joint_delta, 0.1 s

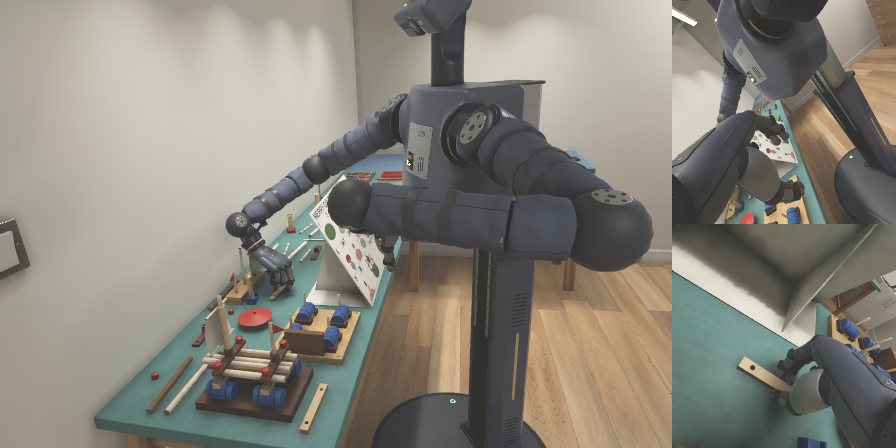R joints 52 40 -74 71 99 -90 -121, 448 -246 15, 0 0 -100, -83 55 0, 13, tips 15 31 125, 24 59 126, 6 59 126, -10 40 66, -21 39 60. L joints 33 79 -36 124 141 -87 -84, 265 231 293, -22 -32 -92, 52 76 -39, 61, tips 16 -9 124, 24 -85 125, 6 -85 125, -10 -40 66, -21 -39 59. Torso joints 728. Base. Camera 526 956 620, -20 -92 -33, -97 23 -7

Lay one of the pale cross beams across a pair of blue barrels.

R498498499496501500497487t502523491i498491496m499492495r500500497l501500497 L501500500500500500501500t500500500i500500500m500500500r500500500l501500499 B500500500
